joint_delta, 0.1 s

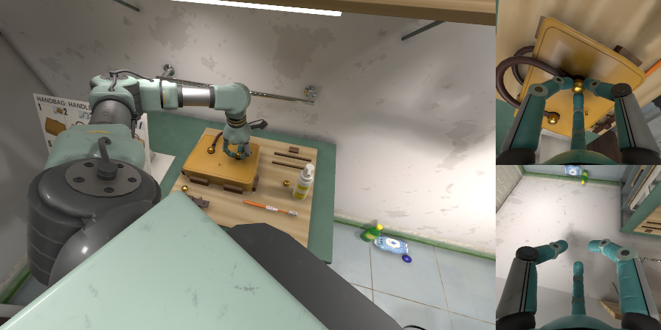R joints 75 65 -43 130 116 -115 6, 478 -299 425, 60 13 -79, -4 99 13, 38, tips 0 -27 147, 23 13 146, -23 13 146. L joints 55 67 -72 101 101 -93 150, 430 414 95, 0 0 -100, -3 -100 0, 18, tips 0 17 146, 15 -9 147, -14 -8 146. Torso joints 418. Base. Head 42 53. Camera 80 50 695, 44 40 -80, 67 -74 0

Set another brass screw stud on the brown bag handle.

R500500500500500500500501t500500500i500500500m501501500 L498500500499499503498485t500493497i492505496m507504497 B500500500 E499500
